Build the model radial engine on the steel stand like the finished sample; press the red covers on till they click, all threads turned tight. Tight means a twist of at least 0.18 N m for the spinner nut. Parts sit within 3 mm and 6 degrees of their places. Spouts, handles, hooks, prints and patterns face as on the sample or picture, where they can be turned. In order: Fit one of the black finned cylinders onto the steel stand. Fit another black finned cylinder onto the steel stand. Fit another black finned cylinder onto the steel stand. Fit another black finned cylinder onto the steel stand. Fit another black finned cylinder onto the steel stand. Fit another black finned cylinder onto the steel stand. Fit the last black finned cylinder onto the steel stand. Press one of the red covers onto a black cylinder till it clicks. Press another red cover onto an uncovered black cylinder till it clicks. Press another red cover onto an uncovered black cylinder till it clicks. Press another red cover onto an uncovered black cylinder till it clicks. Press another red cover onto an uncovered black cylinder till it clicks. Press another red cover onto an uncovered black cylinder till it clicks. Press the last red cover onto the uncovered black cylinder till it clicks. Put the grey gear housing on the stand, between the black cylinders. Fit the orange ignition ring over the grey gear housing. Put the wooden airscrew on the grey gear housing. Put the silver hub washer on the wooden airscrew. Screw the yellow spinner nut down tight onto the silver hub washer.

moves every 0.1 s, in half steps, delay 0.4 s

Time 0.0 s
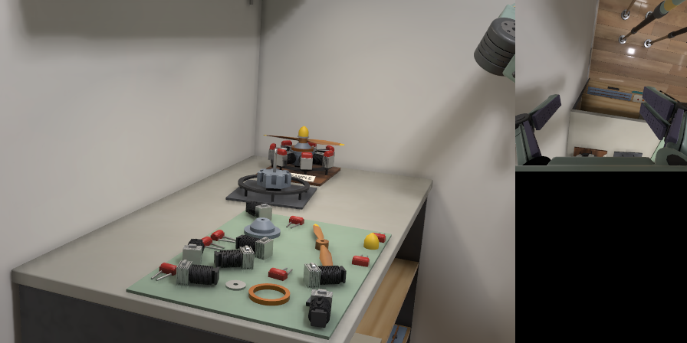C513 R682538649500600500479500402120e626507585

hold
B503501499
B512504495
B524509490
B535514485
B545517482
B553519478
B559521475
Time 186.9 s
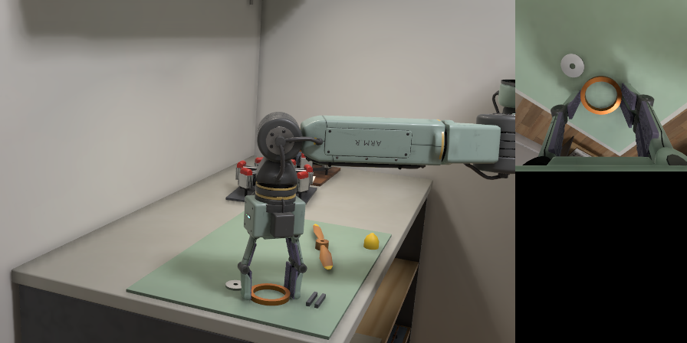C513 R508603484500600500595500531065e598542493

R504466592
R502468609501500498500
R503472616
R505474620
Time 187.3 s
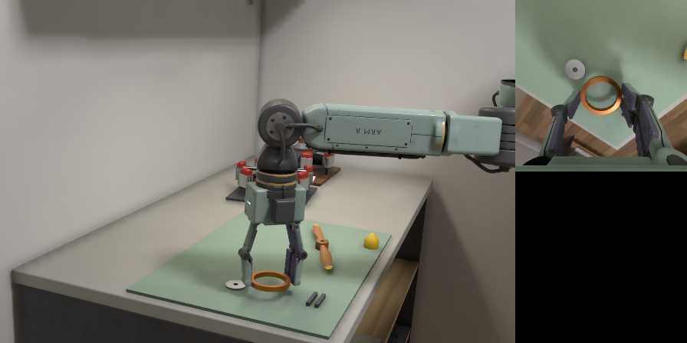C513 R508597488499600500595501531065e598539494

R504476622
R502474625
R503474624
R505474624
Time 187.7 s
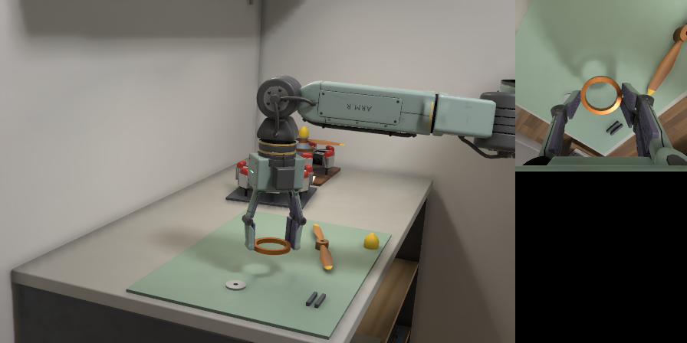C513 R508591510500600499595500531065e597534495

R504474626
R503476624
R504476626
R504474626
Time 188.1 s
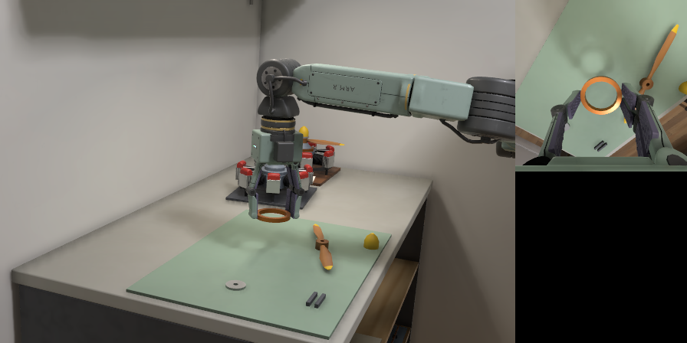C513 R509585537500600499595500531065e591529500

R505474624
R504474626
R504476622
R503474624
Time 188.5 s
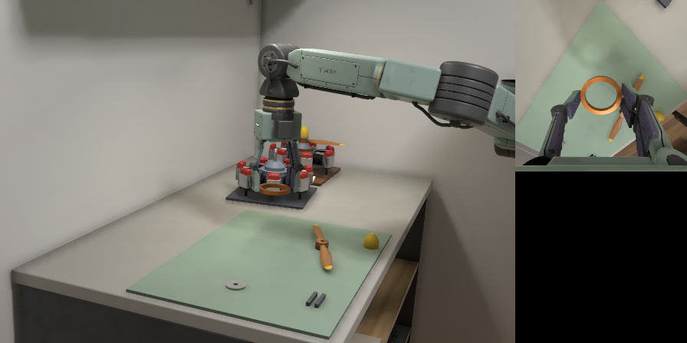C513 R510580564500600499595500531065e582525509

R503474624
R504478622
R505480624
R504488617
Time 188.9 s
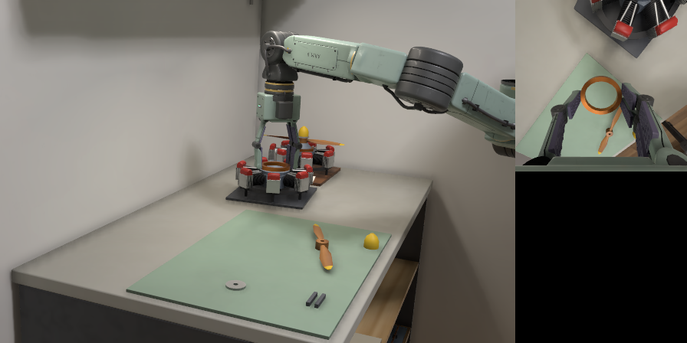C513 R511574591500600499595500531065e571521524

R505502608
R503518590
R502532557
R500538530
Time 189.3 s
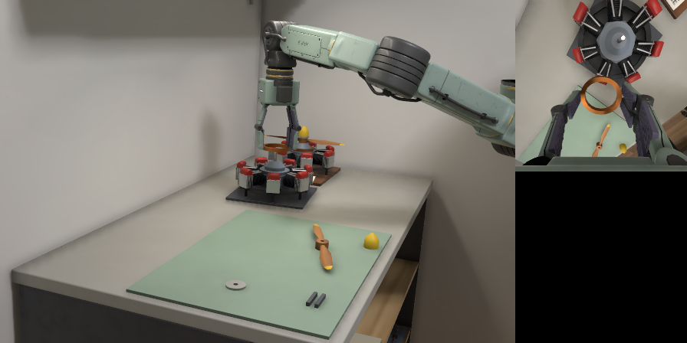C513 R512569618501600499595500531065e562518543

R500534509
R500530500
R498526499
R500522500
